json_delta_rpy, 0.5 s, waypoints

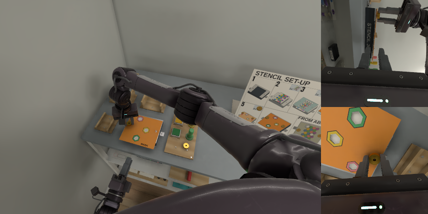R 551 8 914, 0 0 -100, 11 99 0, 25. L 367 46 893, 83 -56 1, -1 1 100, 18. Base. Head -18 52. Camera 127 -22 1553, 58 -19 -79, -31 -95 0

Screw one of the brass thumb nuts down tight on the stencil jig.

{"right": {"position": {"x": 0.0, "y": 0.2, "z": 0.7}, "rotation": {"roll": -0.2, "pitch": -0.4, "yaw": 41.9}, "grip": 0.33}, "left": {"position": {"x": -0.3, "y": 0.1, "z": 0.1}}}
